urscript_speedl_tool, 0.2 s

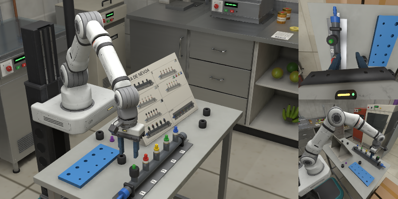R -79 862 1253, 0 100 0, -90 0 43, 47. Camera 987, 0 46 89, 100 1 0

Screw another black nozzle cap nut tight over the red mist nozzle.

speedl(in_tool([-0.118, 0.095, 0.049, -0.03, -0.01, -1.81]), a=5)
rq_move(147)
